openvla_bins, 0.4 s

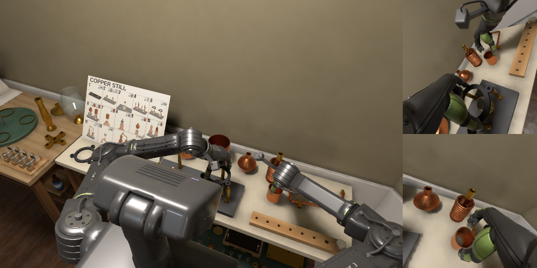R 282 188 1022, -13 66 74, 65 -51 57, 64, tips 14 7 124, 23 87 125, 7 86 125, -10 40 66, -21 39 59. L 62 140 998, -2 74 67, -84 35 -42, 61, tips 15 6 124, 15 -96 126, 6 -45 63, -11 -43 56, -22 -42 51. Base. Camera 909, 1 -74 -67

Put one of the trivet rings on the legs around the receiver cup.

128 128 128 128 128 128 171 128 128 128 128 128 128 128 128 128 128 128 128 128 128 128 129 130 132 131 130 128 123 128 128 128 128 128 128 128 128 128 128 128 128 128 128 128 128 128 128
